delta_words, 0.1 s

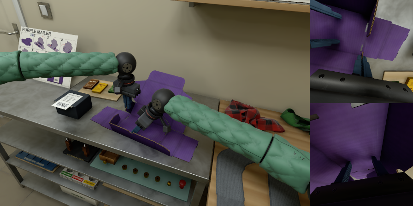R -46 545 591, -46 86 24, -47 0 -88, 60. L -101 499 686, 1 100 3, -89 0 46, 3. Base. Camera 563, 3 57 82, 100 -5 0

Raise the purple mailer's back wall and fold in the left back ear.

R down 16 tipnear 1 tipright 1 L left 8 down 11 near 16 tipnear 1 tipleft 1 open 1 B500500500
